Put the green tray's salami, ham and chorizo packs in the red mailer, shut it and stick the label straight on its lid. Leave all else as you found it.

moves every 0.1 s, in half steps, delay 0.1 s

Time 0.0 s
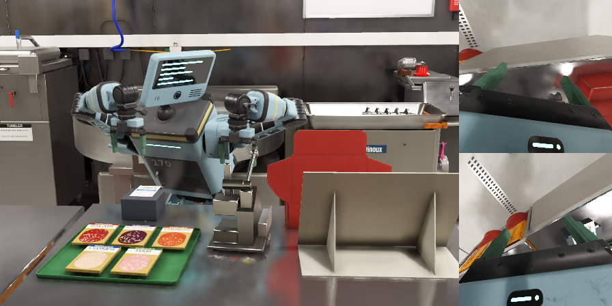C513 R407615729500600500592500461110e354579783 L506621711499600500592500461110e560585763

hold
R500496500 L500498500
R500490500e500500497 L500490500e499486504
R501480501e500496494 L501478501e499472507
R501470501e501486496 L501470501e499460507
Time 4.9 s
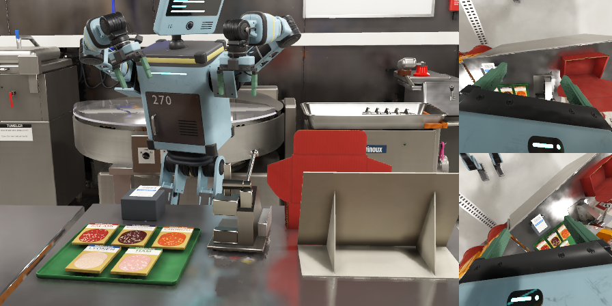C513 R420549728542590493579459455110e360525794 L506559711500600500592500461110e552508773

R540456500502514453500e463502517
R538450502503518449500e462504512
R534442500507520445500e459506515
R527434499510520442500e459506518
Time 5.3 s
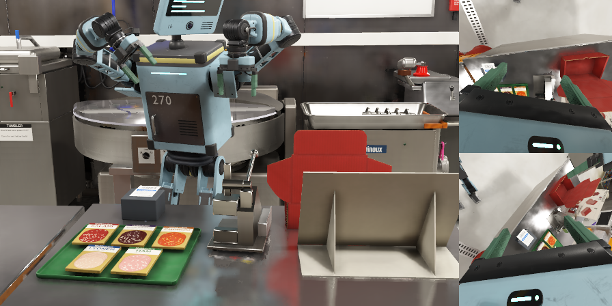C513 R428538728571569488553435445110e352526798 L506559711499600500592500461110e552508773

R518426499515524441500e457506520
R507418496519526436500e455506522
R494416491522528436500e455508522
R482414484526530435500e455510525
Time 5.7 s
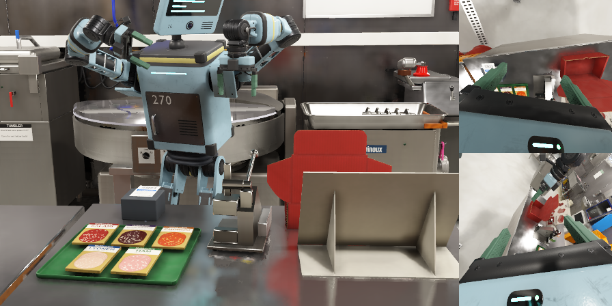C513 R431524727590538480515429431110e345527801 L506559711499600500592500461110e552508773

R468414481530532434500e455510528
R451420476536534434500e455510531
R434428470540534432500e456510532
R418442463544536431500e455514534
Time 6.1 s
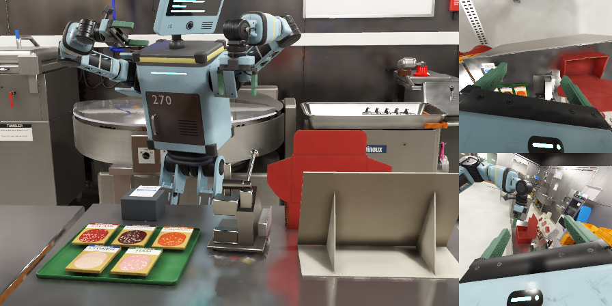C513 R422506722592500461466453419110e336528807 L506559711499600500592500461110e552508773

R405458461547536434500e456514535
R393478460550536434500e456514538
R389498461553538437500e460514539
R383526464558538437500
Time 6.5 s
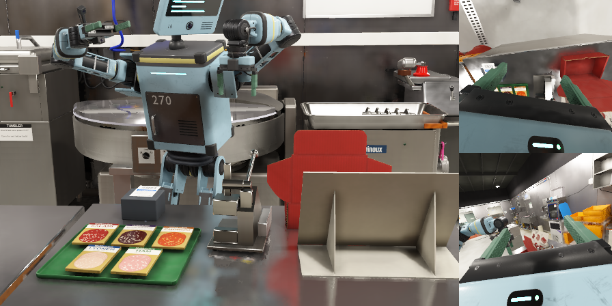C513 R401499714571477434433508426110e327531815 L506559711499600500592500461110e552508773

R381542474558538437500e463514542
R381572479563538441500e463516542
R388590492564536445500
R398606508565536447500
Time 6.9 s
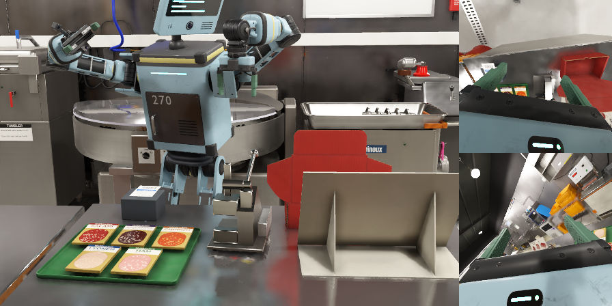C513 R373514708536492407437571469110e317535826 L506559711500600500592500461110e552508773

R407614525565538449500e473510547
R415624539565538458500e476510544
R416628552565538464500
R419628563564538468500
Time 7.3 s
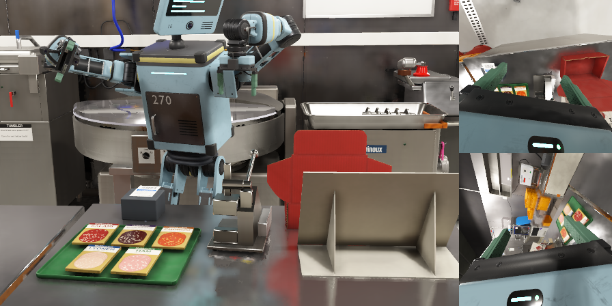C513 R354540716513530405464590524110e311537836 L506559711499600500592500461110e552508773

R425616574560538472500
R434612587558536476500e486500542
R444604594555534479500e488498540
R456592600552532482500e490500538
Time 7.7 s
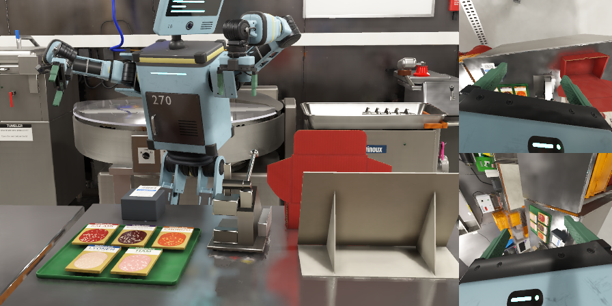C513 R341562732500562422489578562110e308538843 L506559711499600500592500461110e552508773

R464586603552530482500e490502535
R472574603550528485500e491502534
R480564602547526488500e493504530
R485548599542524489500
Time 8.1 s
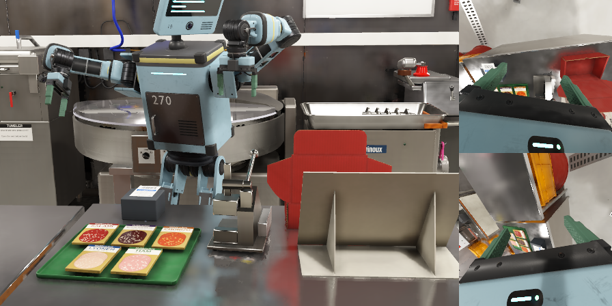C513 R333581758495589454517546587110e305539854 L506559711499600500592500461110e552508773

R491544593540520489500
R492536586537516492500
R495528578533514493500
R498522569528512495500e498498518
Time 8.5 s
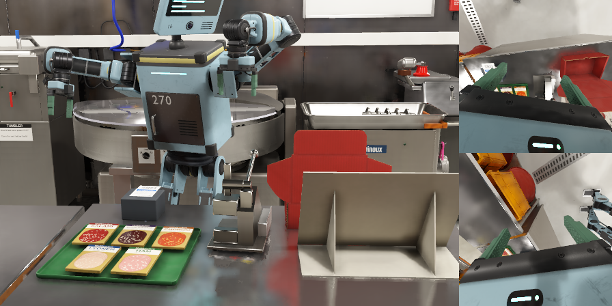C513 R331589777497598481532519593110e304541859 L506559711499600500592500461110e552508773

R500516559525510495500
R501510550521508496500
R501508538517506497500
R500506528513504499500
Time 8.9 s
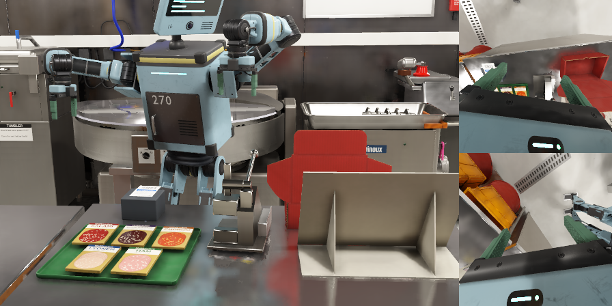C513 R332591787499600495537505593110e304541862 L506559711499600500592500461110e552508773

R500504517507502499500
R500502508
hold
R500500500
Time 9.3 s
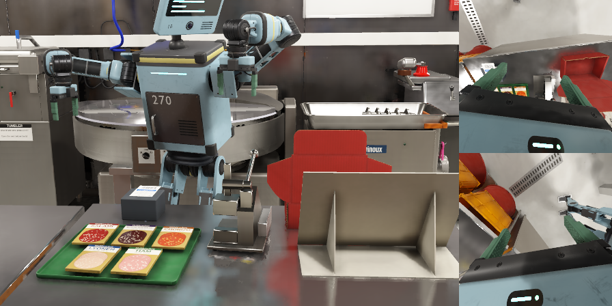C513 R332592791500600500539500592110e304542863 L506559711499600500592500461110e552508773

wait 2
E494502
E475507
E447514
E415523
E386531
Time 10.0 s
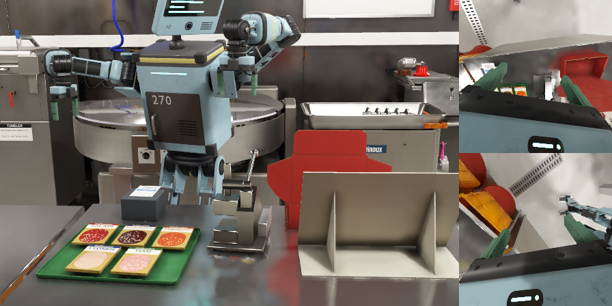C513 R332592791500600500539500592110e304542863 L506559711499600500592500461110e552508773

E362538
E346542
E340544
E343543
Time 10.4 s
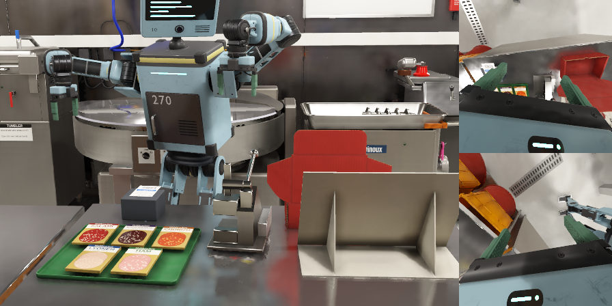C513 R332592791500600500539500592110e304542863 L506559711499600500592500461110e552508773

E355539
E376533
E404526
E438517
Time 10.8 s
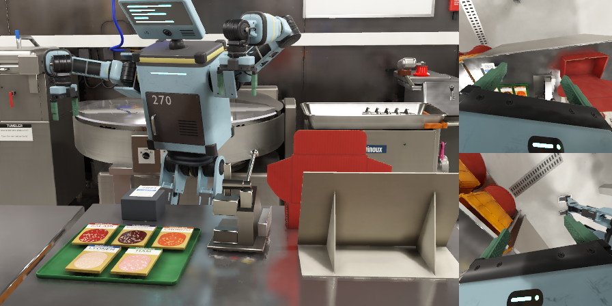C513 R332592791500600500539500592110e304542863 L506559711499600500592500461110e552508773

hold
hold
hold
hold
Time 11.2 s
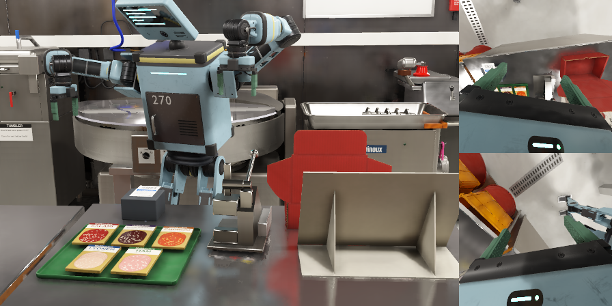C513 R332592791500600500539500592110e304542863 L506559711499600500592500461110e552508773

hold
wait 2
B502501502
B506504507
B511509514
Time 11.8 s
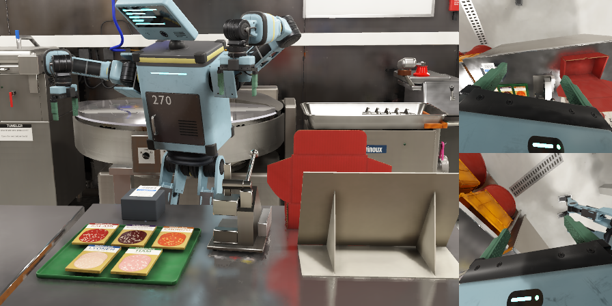C513 R332592789500600499538501593110e304542861 L507559711500600499593500462110e553508772

B517514522
B522518529
B527522534
B532526540
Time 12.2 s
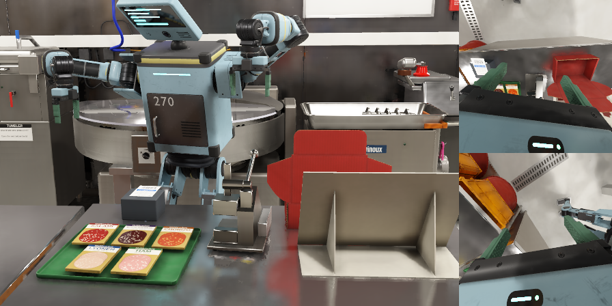C513 R339592772500600499532501595110e305542845 L519559706500600499595500469110e559508771

B536530546
B539533551
B542536554
B544538557
